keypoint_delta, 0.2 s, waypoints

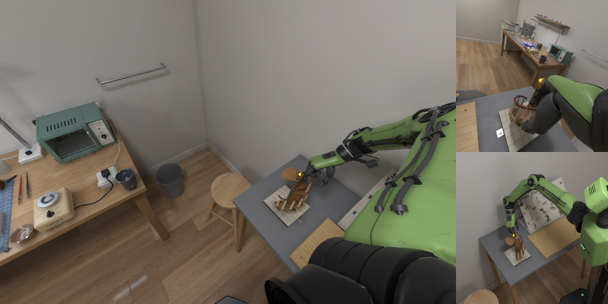R 326 582 402, -10 97 -24, -98 -5 20, 25, tips 15 19 125, 15 75 125, 7 43 74, -10 41 66. Base. Head -29 46. Camera 778, 0 72 70, 100 0 0

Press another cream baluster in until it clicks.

R508495482485507532493500514t500499500i500500500r500500499 B500500501 E502500
